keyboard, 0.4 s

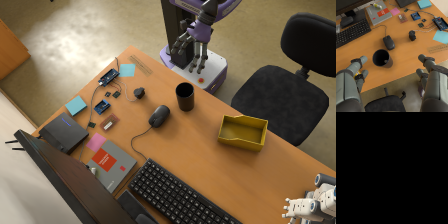R -24 722 606, -48 77 -41, -49 15 86, 112, tips 18 -62 147, 18 66 147, -18 66 147, -18 -66 147. Camera 923, -11 87 47, 99 13 0

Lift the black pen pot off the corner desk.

> d14 f27 s14 q14 j8 x14 thumb 0 -3 -2 index 0 1 -2 middle 0 1 -2 ring 0 -1 -2
